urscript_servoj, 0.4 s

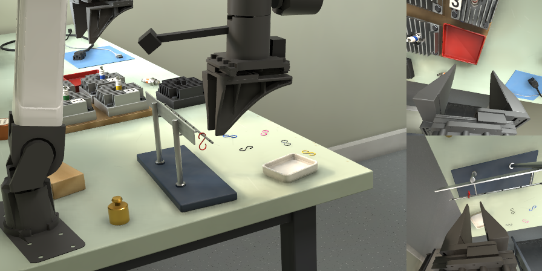R joints -14 11 100 74 91 -3, 308 -364 93, -9 1 -100, 19 98 -1, 24. L joints 1 26 74 81 91 -1, 398 296 113, -3 1 -100, 4 100 1, 75. Camera -146 -1094 383, 48 81 -33, 84 -53 -7
servoj([-0.2362, 0.1948, 1.7421, 1.2916, 1.5810, -0.0464]) # right
rq_move(173) # right
servoj([0.0193, 0.4605, 1.2941, 1.4165, 1.5830, -0.0185]) # left
rq_move(0) # left

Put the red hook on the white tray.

servoj([-0.2412, 0.1883, 1.7530, 1.2853, 1.5810, -0.0492]) # right
